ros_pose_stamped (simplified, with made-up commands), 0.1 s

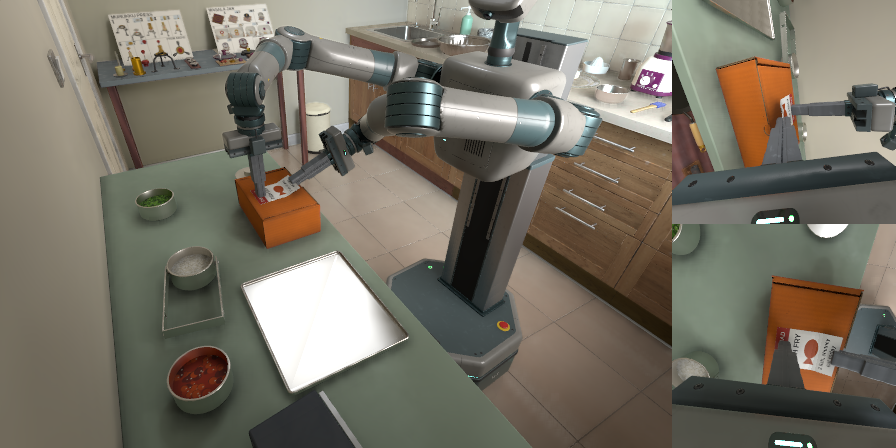R 696 -161 959, 0 0 -100, -100 8 0, 0. L 599 -153 964, 92 -7 -38, 38 -3 93, 0. Base. Camera 990 654 1477, -44 -67 -60, -84 55 0
right_pose: {position: {x: 0.6959, y: -0.1606, z: 0.9593}, orientation: {x: -0.679, y: 0.734, z: 0.002, w: 0.000}}
right_gripper: {position: 0.0000}
left_pose: {position: {x: 0.5989, y: -0.1530, z: 0.9643}, orientation: {x: 0.608, y: 0.565, z: 0.381, w: 0.408}}
left_gripper: {position: 0.0000}
base: {forward: 0.0000, left: 0.0000, turn_left: 0.000}

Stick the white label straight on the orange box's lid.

right_pose: {position: {x: 0.6950, y: -0.1603, z: 0.9541}, orientation: {x: -0.679, y: 0.734, z: 0.002, w: 0.000}}
left_pose: {position: {x: 0.5982, y: -0.1528, z: 0.9663}, orientation: {x: 0.611, y: 0.562, z: 0.379, w: 0.409}}
left_gripper: {position: 0.0140}
